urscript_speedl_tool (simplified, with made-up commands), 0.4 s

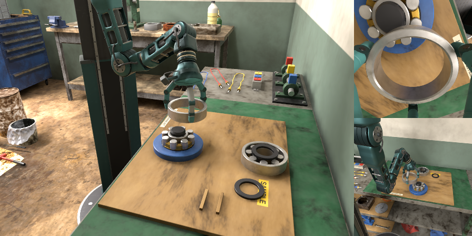R 31 382 818, 0 100 0, -16 -1 99, 125, tips 0 -71 153, 60 35 152, -62 36 153. Base. Camera 502, 0 46 89, 100 1 0

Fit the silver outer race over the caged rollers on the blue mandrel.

speedl(in_tool([0.084, -0.135, 0.022, 0.01, 0.00, -0.03]), a=5)
rq_move(66)
set_thumb([0.000, 0.000, 0.000])
set_index([0.000, 0.000, 0.000])
set_middle([0.000, 0.000, 0.000])
set_base([0.000, 0.000, 0.000])
